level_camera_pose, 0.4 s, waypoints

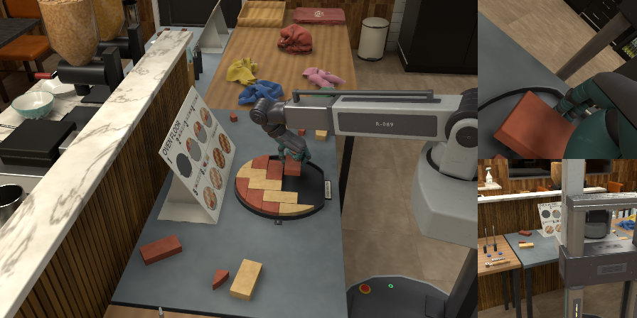R 173 886 1191, 0 100 0, 99 0 -15, 49, tips 15 15 122, 24 79 123, 6 79 123, -8 29 65, -17 31 57. Base. Camera 1745, -1 59 81, 100 2 0
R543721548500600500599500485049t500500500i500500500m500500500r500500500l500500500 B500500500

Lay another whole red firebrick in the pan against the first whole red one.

R543721548500600500599500485034t502524494i499490499m500486496r499500498l501500501 B475558500
